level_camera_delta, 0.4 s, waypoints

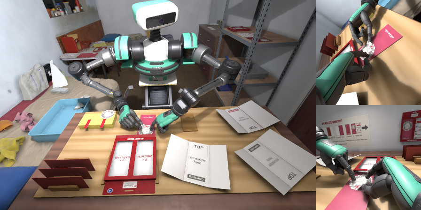R -113 508 506, 71 60 -37, -12 -41 -90, 9, tips 16 28 124, 16 61 126, 6 44 74, -10 41 65, -22 40 58. L 9 520 470, 1 100 -7, 100 -1 0, 0, tips 33 -78 94, 31 -113 120, 6 -40 64, -9 -38 58, -22 -38 54. Base. Camera 542, -3 60 80, 100 5 0

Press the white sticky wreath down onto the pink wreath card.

R480492513500500500497t499503500i500501500m500500500r500499502l500499501 L503507499500499496500t500500500i496515505m500500500r500500500l500500500 B500500500
